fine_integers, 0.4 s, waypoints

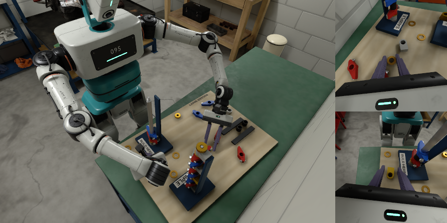R 460 -139 63, -66 12 -74, 18 98 0, 46. L 610 147 31, 34 -58 -74, -86 -50 0, 34. Base. Camera 832 -311 835, -49 43 -76, 66 76 1
46006,-13865,6313,-2224,-23988,-823,4642,60985,14737,3050,22874,-13161,8824,3359,0,0,0

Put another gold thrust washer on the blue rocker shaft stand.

45994,-13863,6321,-2222,-23989,-823,4642,60109,13886,9420,22631,-13467,8761,2399,-21,2,-2
